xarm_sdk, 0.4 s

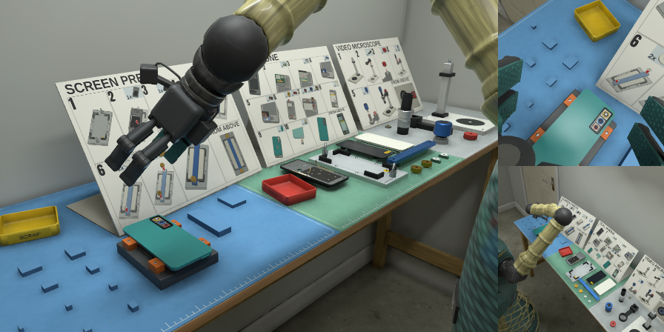R 664 21 1021, 64 15 -76, 12 -99 -9, 112. Base. Camera 250 504 1262, 40 -84 -37, -90 -43 0
arm.set_servo_cartesian([663.6, 21.0, 1021.3, -173.1, -40.3, 2.4])
arm.set_gripper_position(849)
base.move(0.0, 0.0, 0.0)

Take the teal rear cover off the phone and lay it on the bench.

arm.set_servo_cartesian([658.3, 12.3, 987.5, -175.9, -32.0, -9.6])
